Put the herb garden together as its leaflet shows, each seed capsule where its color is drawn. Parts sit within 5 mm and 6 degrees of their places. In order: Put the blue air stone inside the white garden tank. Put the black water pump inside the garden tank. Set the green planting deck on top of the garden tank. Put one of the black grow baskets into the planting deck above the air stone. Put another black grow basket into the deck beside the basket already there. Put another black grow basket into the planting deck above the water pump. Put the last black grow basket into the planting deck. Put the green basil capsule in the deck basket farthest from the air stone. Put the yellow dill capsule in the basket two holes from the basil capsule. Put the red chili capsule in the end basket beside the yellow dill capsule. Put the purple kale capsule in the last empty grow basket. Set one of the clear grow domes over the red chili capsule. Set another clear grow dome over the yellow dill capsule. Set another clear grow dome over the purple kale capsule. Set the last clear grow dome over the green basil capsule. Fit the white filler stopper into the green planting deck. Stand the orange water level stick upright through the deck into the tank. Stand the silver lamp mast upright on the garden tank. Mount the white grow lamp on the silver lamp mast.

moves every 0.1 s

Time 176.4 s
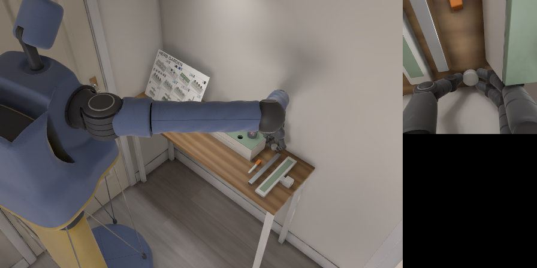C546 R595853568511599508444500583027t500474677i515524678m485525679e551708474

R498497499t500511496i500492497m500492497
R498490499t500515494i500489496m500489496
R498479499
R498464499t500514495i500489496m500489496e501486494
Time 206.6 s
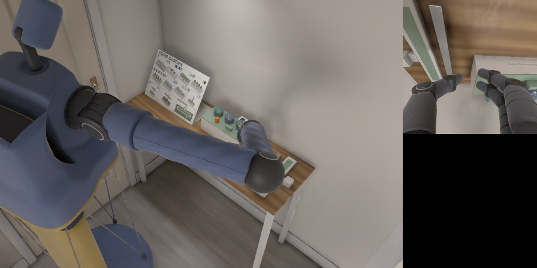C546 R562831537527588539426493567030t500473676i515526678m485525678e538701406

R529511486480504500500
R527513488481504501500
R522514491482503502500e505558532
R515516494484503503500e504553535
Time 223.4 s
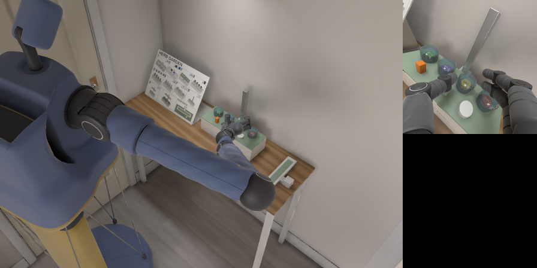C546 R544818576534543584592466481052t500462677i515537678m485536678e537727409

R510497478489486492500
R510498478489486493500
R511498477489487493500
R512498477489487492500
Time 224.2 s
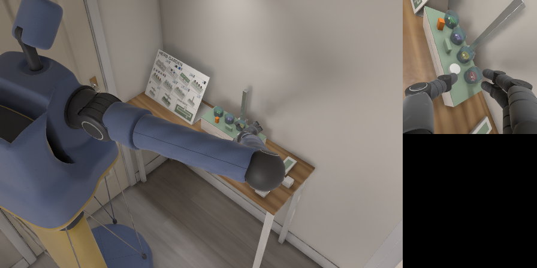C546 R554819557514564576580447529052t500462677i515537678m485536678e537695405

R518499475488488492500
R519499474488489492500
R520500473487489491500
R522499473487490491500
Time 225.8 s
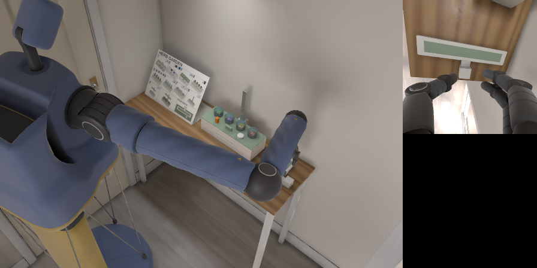C546 R599832512515599508560485579052t500462677i515537678m485536678e539720411

R508519496490506503500
R505518497491506503500e503538533
R502515499493505502500e505520529
R501509501495504501500e505508522
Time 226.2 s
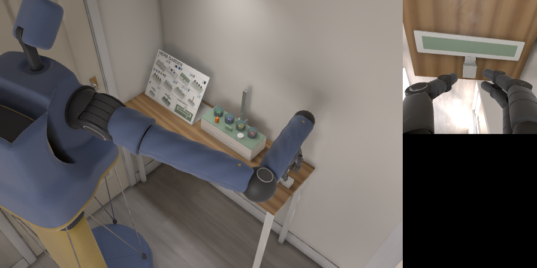C546 R602840510509599495566498575052t500462677i515537678m485536678e540735422

R499505500497502500500e504503515
R498502500498501500500e502500508
Re502499506
hold
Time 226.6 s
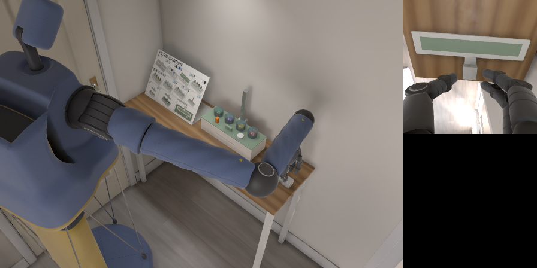C546 R602842510509599492567500574052t500462677i515537678m485536678e542734425

hold
R499498500
hold
hold
R499503498e501499503
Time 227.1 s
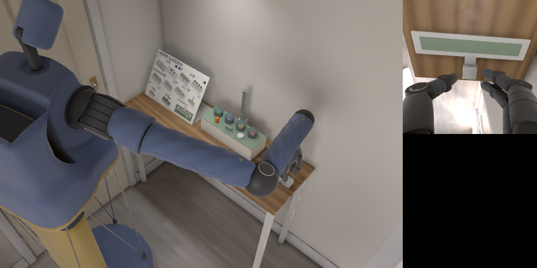C546 R602842510509599492567500574052t500462677i515537678m485536678e542734426

R500509497500501500500e501499503
R501515498e500501503
R500518499t500504500i500496500m500495500
R499517499t500505500i500495500m500494500
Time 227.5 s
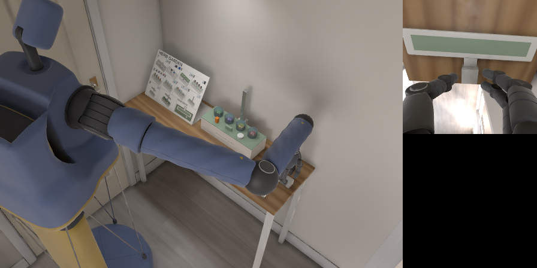C546 R603849509508599491568501573049t500464677i515535678m485535678e542734427

R498512499t500505500i500495500
R498505499501500499500t500505500i500495500m500494500
R499500499t500505500i500495500m500494500
Rt500505500i500495500m500494500
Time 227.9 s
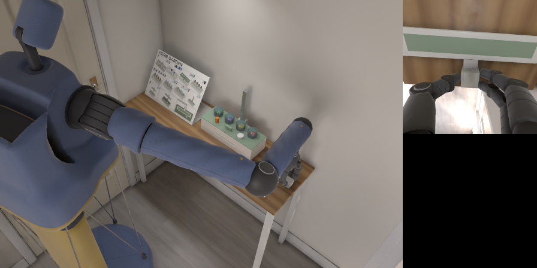C546 R603852509509599492568500573037t500470677i515529678m485528679e542735426

Rt500505500i500495500m500500499
Rt500500499i500495500
Rt500511497i500492498m500490497
R498497500t500523491i500483494m500479494
R498490500500499500500t500533486i500476490m500474491
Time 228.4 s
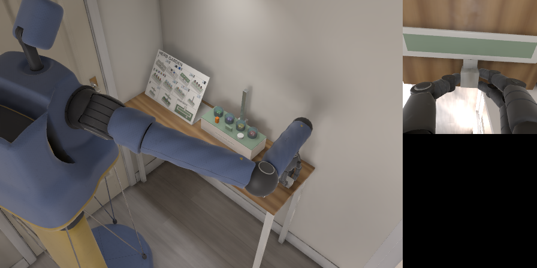C546 R603852509509599492568500573033t500471676i515527678m485526678e542735426

R497480501500497500500
R491467503500492500500i500476491e503481496
R484456506500487501500e504475495
R477451512500484501500
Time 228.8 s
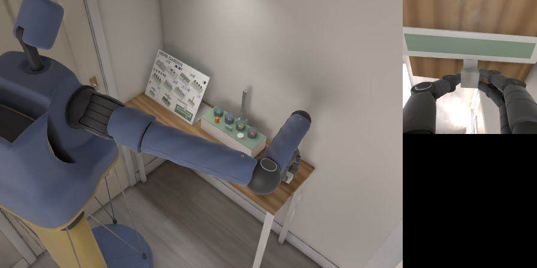C546 R600840511510599493560500580031t500472676i515526678m485526677e543727424

R473454516500484502500
R476465516500487502500
R482476513500491502500e502491503
R486482511501493501500e503487504
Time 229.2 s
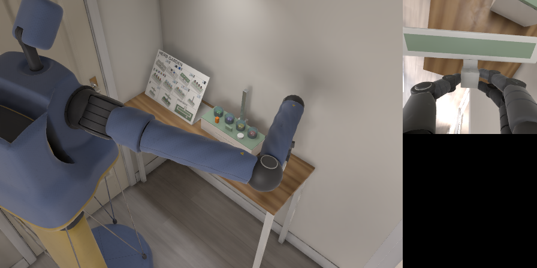C546 R591826517510599495543500590031t500472676i515526678m485526677e543722423

R487482510501494501500e503487504
R485483509500494501500e503488505
R485484510500494501500e503490506
R487484511500494501500e503490507
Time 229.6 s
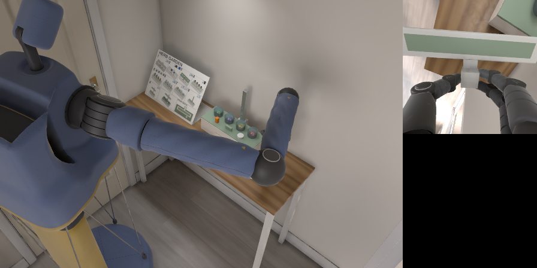C546 R586820522510599496535500594031t500472676i515526678m485526677e544716424

R487485510500494501500e503491507
R488485510500495501500e503489507
R487486510500495501500e502491505
R487485511501494501500e503489507
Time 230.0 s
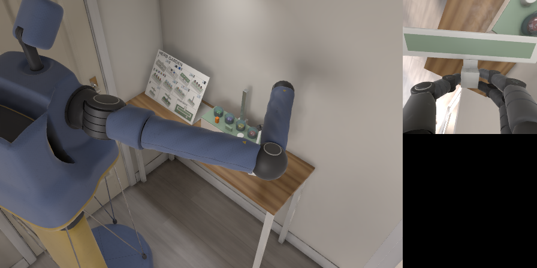C546 R581815527510599497528500596031t500472676i515526678m485526677e545711426

R487486512500494501500e503489508
R487484513500494501500e503490509
R486484514500494501500e503490509
R486485513500494501500e503490509
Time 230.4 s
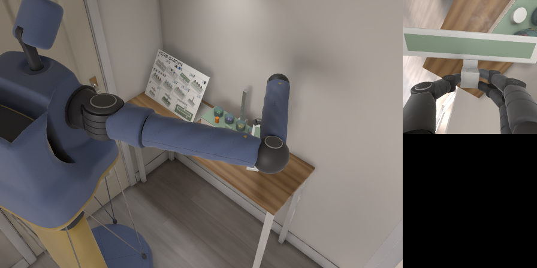C546 R576809532509600498519500598031t500472676i515526678m485526677e546707430

R487485514501494501500e503490509
R486483516500493501500e503489511
R483481519500492501500
R481479522500491500500
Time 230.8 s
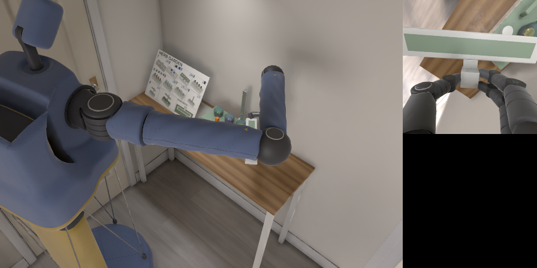C546 R571803539509600499509500600031t500472676i515526678m485526677e548702434

R479477527500490500500e503480521
R476472534500487501500e504472529
R473468542501485501500e504473534
R472465546501483500500e503473538
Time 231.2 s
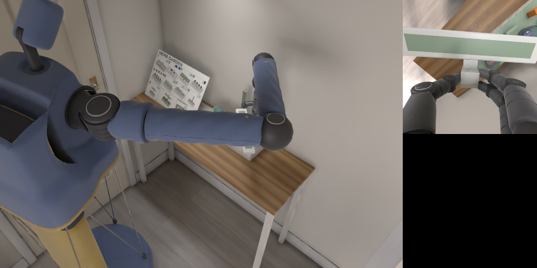C546 R563794552509600501492499600031t500472676i515526678m485526677e550694445

R474469545500484500500e501468540
R477473543500485501500e498462541
R479471545501485500500e495456542
R480473546501485500500e493460542
